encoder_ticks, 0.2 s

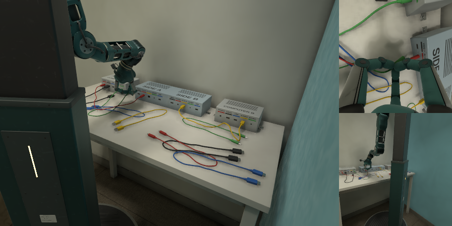R joints 40 6 83 31 -102 32, 400 -168 70, 36 -10 -93, 21 -96 19, 2, tips 0 -11 137, 5 3 133, -9 5 136. Torso joints 840. Base. Camera -635 -320 454, 90 -5 -43, -3 -100 5
2505,2111,2993,2401,882,2413,2,0,-11,137,5,3,133,-9,5,136,840,0,0,2048

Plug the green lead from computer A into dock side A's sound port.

2634,2093,2996,2402,915,2351,0,0,-3,131,-1,0,129,0,0,129,840,0,0,2048
